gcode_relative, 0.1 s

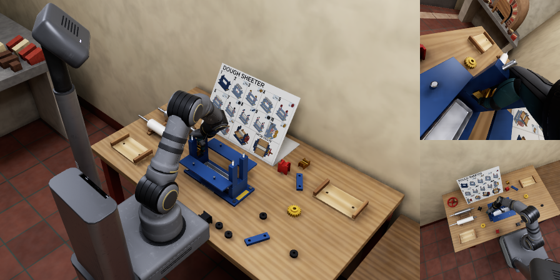R 424 216 907, 1 -2 -100, -1 100 -2, 24, tips 13 19 105, 18 56 105, 4 56 105. Base. Camera -433 -750 2015, 53 56 -64, 70 -71 -3

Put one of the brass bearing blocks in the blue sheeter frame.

G91 G1 X0.0 Y0.0 Z0.0 A0.0 B0.0 C0.0 S9.1
